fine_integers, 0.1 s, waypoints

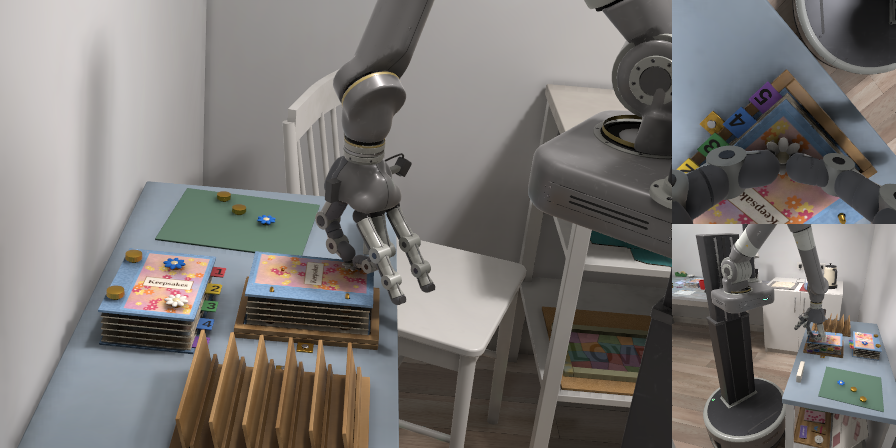R 378 242 78, 0 0 -100, -98 19 0, 4, tips 0 -16 157, 30 124 158, 0 12 159, -30 124 157. Base. Camera -428 1441 866, 51 -73 -45, -79 -60 7
37812,24157,7779,20030,-24165,-50,419,0,-1569,15662,3034,12351,15776,0,1180,15866,-3034,12388,15740,0,0,0

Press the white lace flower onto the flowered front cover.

37768,24223,5813,19961,-24072,-181,541,0,-1577,15699,3034,12372,15779,0,1185,15929,-3034,12328,15799,2,1,4
